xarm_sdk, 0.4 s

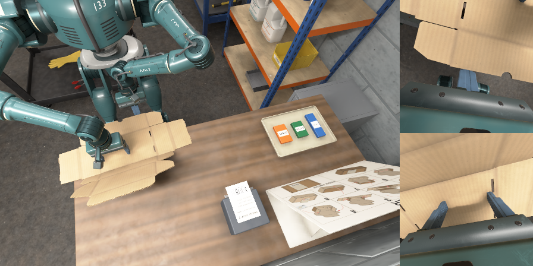R 488 -44 865, 0 0 -100, 5 -100 0, 87. L 329 66 845, 38 2 -92, 5 -100 0, 0. Base. Camera 850 170 1623, -43 15 -89, 28 96 2
right.set_servo_cartesian([488.0, -43.9, 864.8, -180.0, -0.2, 2.6])
right.set_gripper_position(674)
left.set_servo_cartesian([328.6, 66.4, 844.9, 179.9, -22.4, 3.2])
left.set_gripper_position(0)
base.move(0.0, 0.0, 0.0)

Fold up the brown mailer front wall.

right.set_servo_cartesian([489.0, -45.2, 850.9, -180.1, -0.1, 2.7])
left.set_servo_cartesian([356.4, 67.2, 890.5, 179.9, -23.7, 3.2])
base.move(0.1, 0.0, 0.0)
